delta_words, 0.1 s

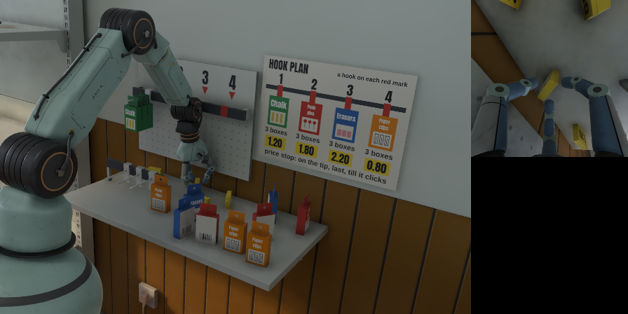R -93 587 1395, 13 98 14, -99 14 -2, 44, tips 0 -30 146, 26 15 146, -25 15 146. Base. Camera 626, 2 34 94, 100 -6 0

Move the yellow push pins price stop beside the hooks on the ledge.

R up 1 close 5t500505500i496498500m503498500 B500500500
